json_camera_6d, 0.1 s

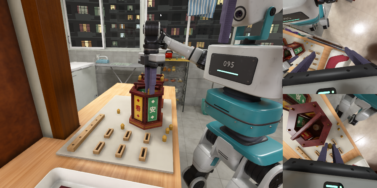R 39 -15 655, -1 94 34, 57 29 -77, 20. L 230 -119 300, -1 94 34, 30 33 -90, 128. Base. Camera 442, 1 -94 -34
{"right": {"position": [0.039, -0.015, 0.655], "rotation": [0.823, -0.182, 0.539, 0.568, 0.286, -0.771], "gripper": 0.020}, "left": {"position": [0.230, -0.119, 0.300], "rotation": [0.954, -0.092, 0.284, 0.299, 0.330, -0.896], "gripper": 0.128}, "base": [0.000, 0.000, 0.000]}

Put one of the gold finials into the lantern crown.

{"right": {"position": [0.024, -0.038, 0.675], "rotation": [0.823, -0.184, 0.537, 0.567, 0.292, -0.770], "gripper": 0.000}, "left": {"position": [0.230, -0.119, 0.300], "rotation": [0.954, -0.091, 0.285, 0.299, 0.329, -0.896], "gripper": 0.128}, "base": [0.000, 0.000, 0.000]}
